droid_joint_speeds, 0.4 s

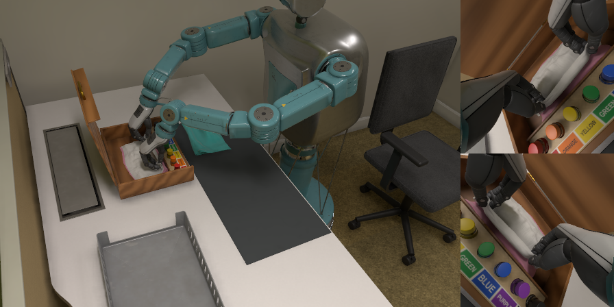R joints 93 11 -89 58 -116 65 -138, 669 -72 44, -20 -5 -98, 97 14 -21, 0, tips 15 40 125, 21 53 126, 5 51 126. L joints 89 12 -81 58 59 -68 39, 670 77 43, -20 5 -98, -97 16 20, 0, tips 15 -40 124, 22 -52 126, 4 -50 124. Torso joints 198. Base. Camera 918 1064 955, -36 -67 -65, -90 43 5

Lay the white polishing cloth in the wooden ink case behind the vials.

[0.00, 0.00, 0.00, 0.00, 0.00, 0.00, 0.00, 0.73, -0.002, -0.045, 0.009, 0.001, 0.029, 0.002, -0.003, 0.029, 0.002, 0.00, 0.00, 0.00, 0.00, 0.00, 0.00, 0.00, 0.73, -0.004, 0.045, 0.010, 0.001, -0.032, 0.002, 0.001, -0.034, 0.004, 0.000, 0.000, 0.000, 0.000]
